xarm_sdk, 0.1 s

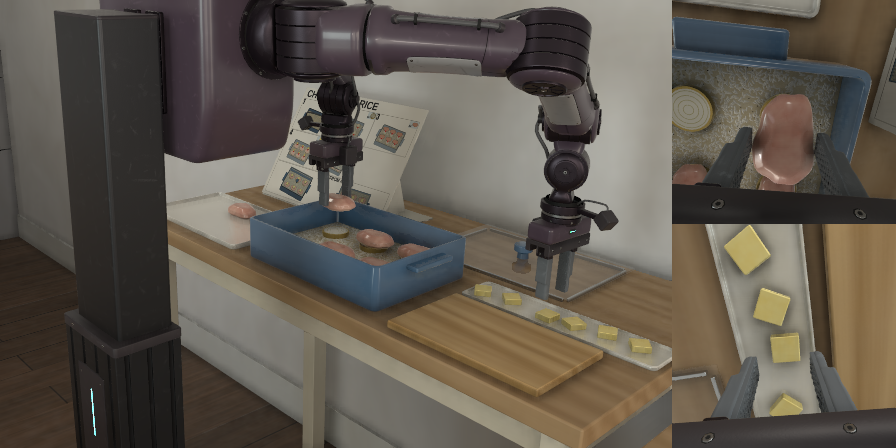R 471 -395 62, 0 0 -100, -100 8 0, 44. L 444 110 110, 0 0 -100, 100 1 0, 54. Base. Camera -621 -1003 560, 66 68 -31, 73 -69 2
right.set_servo_cartesian([470.6, -395.0, 61.6, -180.0, 0.1, -94.6])
right.set_gripper_position(342)
left.set_servo_cartesian([444.5, 109.6, 109.8, 179.9, 0.0, 90.5])
left.set_gripper_position(420)
base.move(0.0, 0.0, 0.0)

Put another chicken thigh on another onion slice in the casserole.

right.set_servo_cartesian([470.5, -394.3, 61.8, -180.0, 0.0, -94.6])
left.set_servo_cartesian([445.2, 105.6, 80.8, 179.9, 0.0, 90.2])
left.set_gripper_position(384)
base.move(0.1, 0.0, 0.0)
